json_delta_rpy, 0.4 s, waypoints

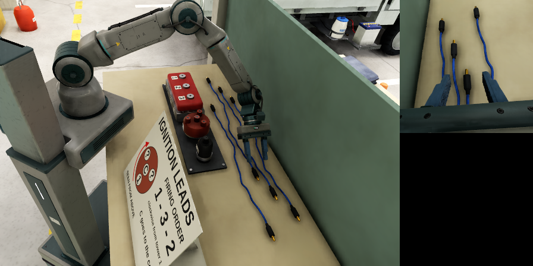R 223 -611 77, -55 -45 -70, -65 76 2, 52. Base. Camera -521 -678 839, 68 27 -68, 43 -90 7

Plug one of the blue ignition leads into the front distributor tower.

{"arm": {"position": {"x": 2.6, "y": -3.9, "z": -14.3}, "rotation": {"roll": -0.8, "pitch": 0.0, "yaw": 1.7}}, "base": {"forward": 0.2, "left": 0.0, "turn_left": 0.0}}
